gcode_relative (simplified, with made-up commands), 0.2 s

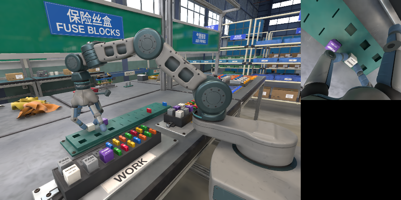R 654 238 55, 0 0 -100, 5 100 0, 29, tips 0 -24 157, 124 0 138, 0 24 158, -124 0 138. Base. Camera 69 504 326, 62 -73 -29, -77 -64 -4

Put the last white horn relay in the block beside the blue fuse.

G91 G1 X0.0 Y0.0 Z0.0 A0.0 B0.0 C0.0 S11.5
M100 (thumb) 0.0 2.6 0.0
M100 (middle) 0.0 -2.5 0.0
